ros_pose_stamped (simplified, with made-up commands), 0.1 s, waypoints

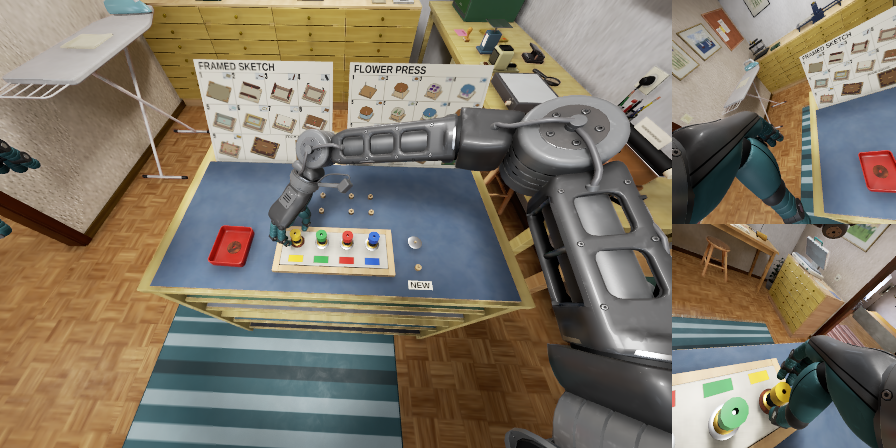R 519 -50 942, 0 0 -100, -28 96 0, 38, tips 14 20 124, 24 73 125, 6 73 125, -10 40 66. L 560 272 1213, 0 0 -100, -100 0 0, 96, tips 15 12 123, 21 -106 124, 4 -106 125, -13 -107 122. Base. Head -24 58. Camera 223 -28 1431, 49 -22 -85, -41 -91 0
right_pose: {position: {x: 0.5194, y: -0.0495, z: 0.9415}, orientation: {x: 0.139, y: -0.990, z: 0.001, w: 0.002}}
right_gripper: {position: 0.0382}
right_thumb: {thumb_x: 0.0145, thumb_y: 0.0201, thumb_z: 0.1242}
right_index: {index_x: 0.0241, index_y: 0.0733, index_z: 0.1251}
right_middle: {middle_x: 0.0064, middle_y: 0.0732, middle_z: 0.1249}
right_ring: {ring_x: -0.0098, ring_y: 0.0398, ring_z: 0.0664}
left_pose: {position: {x: 0.5604, y: 0.2718, z: 1.2126}, orientation: {x: 0.707, y: -0.707, z: 0.000, w: 0.001}}
left_gripper: {position: 0.0960}
left_thumb: {thumb_x: 0.0151, thumb_y: 0.0120, thumb_z: 0.1231}
left_index: {index_x: 0.0211, index_y: -0.1057, index_z: 0.1242}
left_middle: {middle_x: 0.0040, middle_y: -0.1062, middle_z: 0.1253}
left_ring: {ring_x: -0.0125, ring_y: -0.1069, ring_z: 0.1215}
base: {forward: 0.0000, left: 0.0000, turn_left: 0.000}
head: {pan: -0.421, tilt: 1.010}

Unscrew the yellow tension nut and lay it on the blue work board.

right_pose: {position: {x: 0.5193, y: -0.0498, z: 0.9425}, orientation: {x: 0.144, y: -0.990, z: 0.000, w: 0.001}}
right_gripper: {position: 0.0324}
right_thumb: {thumb_x: 0.0155, thumb_y: 0.0251, thumb_z: 0.1242}
right_index: {index_x: 0.0241, index_y: 0.0693, index_z: 0.1251}
right_middle: {middle_x: 0.0064, middle_y: 0.0692, middle_z: 0.1249}
right_ring: {ring_x: -0.0099, ring_y: 0.0407, ring_z: 0.0655}
left_pose: {position: {x: 0.5604, y: 0.2719, z: 1.2126}, orientation: {x: 0.707, y: -0.707, z: 0.000, w: 0.001}}
base: {forward: 0.0000, left: -0.0004, turn_left: 0.000}
head: {pan: -0.415, tilt: 1.008}
